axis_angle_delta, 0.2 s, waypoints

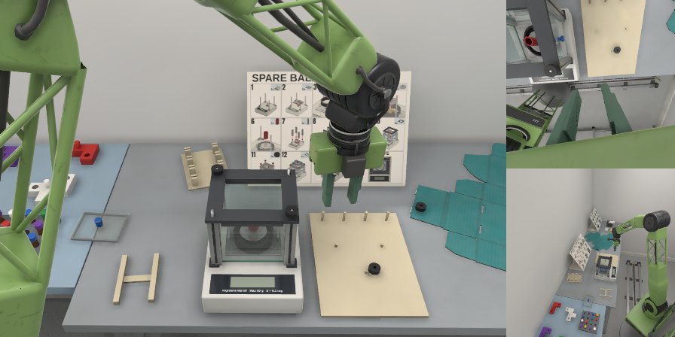R 678 -170 260, 0 0 -100, 72 -69 0, 35. Base. Camera 130 -398 814, 61 47 -64, 60 -80 -1

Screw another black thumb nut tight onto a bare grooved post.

position: 0.1 -0.1 0.2; rotation: 0.00 0.00 1.00 4.0; gripper: 3.8
base: 0.0 0.0 0.0
